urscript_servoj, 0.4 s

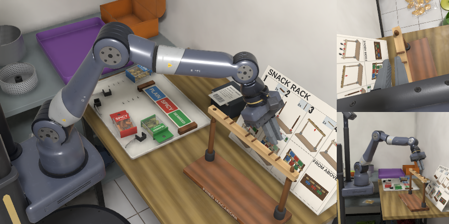R joints 50 41 51 -16 60 -132, 443 -536 292, 13 -52 -85, -99 1 -15, 10. Torso joints 451. Base. Camera -328 -943 1121, 50 55 -67, 74 -68 0
servoj([0.8704, 0.7094, 0.8937, -0.2765, 1.0420, -2.3103])
rq_move(232)
set_torso([0.451])
set_base([0.000, 0.000, 0.0000])

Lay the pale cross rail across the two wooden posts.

servoj([0.8834, 0.5418, 1.1176, 0.0674, 0.9973, -2.4315])
rq_move(255)
